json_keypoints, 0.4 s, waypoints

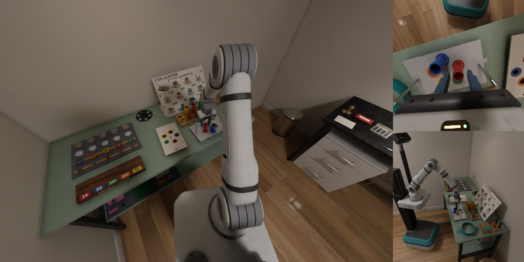R 581 -5 95, 0 0 -100, -24 97 0, 41. Base. Camera 0 139 748, 63 -9 -77, -14 -99 0
{"arm": {"points": [580.7, -5.1, 215.2, 588.3, -34.9, 95.2, 573.7, 24.6, 95.1]}, "base": [0.0, 0.0, 0.000]}

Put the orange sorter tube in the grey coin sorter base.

{"arm": {"points": [591.3, -2.9, 270.7, 598.7, -32.0, 150.5, 584.1, 27.5, 150.9]}}
